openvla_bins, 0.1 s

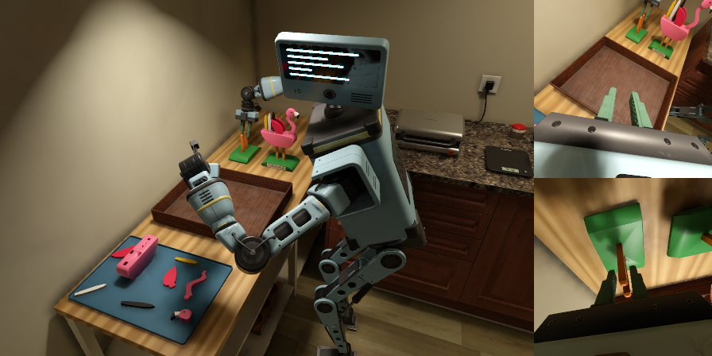R -112 -226 1926, -11 95 28, 90 22 -38, 24. L -207 -12 1305, 4 9 100, 100 0 -4, 25. Base. Camera 1010, -3 -83 -56

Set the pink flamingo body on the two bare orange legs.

128 118 119 128 128 128 56 128 128 128 128 128 128 58 128 128 128
